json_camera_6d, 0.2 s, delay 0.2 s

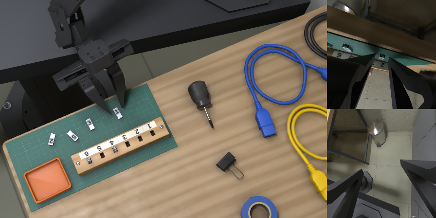R -729 108 744, 38 64 67, -73 65 -20, 66. L -92 -6 983, 40 84 36, 86 -48 18, 24. Camera 944, 2 -33 -94
{"right": {"position": [-0.729, 0.108, 0.744], "rotation": [0.563, 0.411, -0.717, -0.732, 0.651, -0.201], "gripper": 0.066}, "left": {"position": [-0.092, -0.006, 0.983], "rotation": [-0.327, -0.237, 0.915, 0.858, -0.481, 0.182], "gripper": 0.024}}

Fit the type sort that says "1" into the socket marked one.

{"right": {"position": [-0.729, 0.108, 0.744], "rotation": [0.563, 0.411, -0.717, -0.732, 0.651, -0.201], "gripper": 0.066}, "left": {"position": [-0.094, -0.005, 0.983], "rotation": [-0.323, -0.237, 0.916, 0.862, -0.473, 0.181], "gripper": 0.000}}
